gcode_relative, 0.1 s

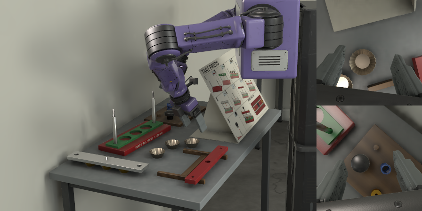R 396 -326 133, 38 19 -90, 43 -90 0, 74. L 278 -32 82, -33 -31 -89, -69 72 1, 74. Base. Camera 234 1738 723, 9 -95 -30, -100 -8 -4

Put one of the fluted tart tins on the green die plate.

T2 G91 G1 X1.0 Y-0.7 Z-0.8
